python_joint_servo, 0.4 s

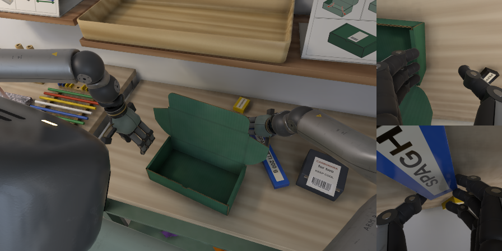R joints 91 37 -113 83 -29 -6 30, 735 -155 28, 53 33 -78, -31 93 18, 38, tips 0 -27 144, 23 30 147, 0 29 146, -23 16 144. L joints 116 50 -113 123 -70 11 64, 466 202 128, 6 -13 -99, 14 98 -12, 60, tips 0 40 145, 23 -38 147, 0 -38 147, -23 -38 147. Torso joints 694. Base. Camera 69 -167 763, 61 27 -75, 35 -93 -6
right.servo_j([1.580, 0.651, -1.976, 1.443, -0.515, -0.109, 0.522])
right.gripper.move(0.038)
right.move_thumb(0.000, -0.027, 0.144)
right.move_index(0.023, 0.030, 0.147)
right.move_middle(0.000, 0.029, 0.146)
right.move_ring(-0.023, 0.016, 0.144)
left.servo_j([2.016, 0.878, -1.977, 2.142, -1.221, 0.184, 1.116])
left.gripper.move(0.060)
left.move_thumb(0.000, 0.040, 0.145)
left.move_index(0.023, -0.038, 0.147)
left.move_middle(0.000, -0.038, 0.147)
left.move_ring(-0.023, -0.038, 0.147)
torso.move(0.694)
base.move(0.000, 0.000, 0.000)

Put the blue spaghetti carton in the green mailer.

right.servo_j([1.581, 0.650, -1.976, 1.442, -0.519, -0.108, 0.524])
right.gripper.move(0.042)
right.move_thumb(0.000, -0.029, 0.144)
right.move_index(0.023, 0.032, 0.148)
right.move_middle(0.000, 0.031, 0.146)
right.move_ring(-0.023, 0.018, 0.144)
left.servo_j([1.982, 1.015, -2.065, 2.072, -1.209, 0.087, 0.772])
left.gripper.move(0.062)
left.move_middle(0.000, -0.039, 0.147)
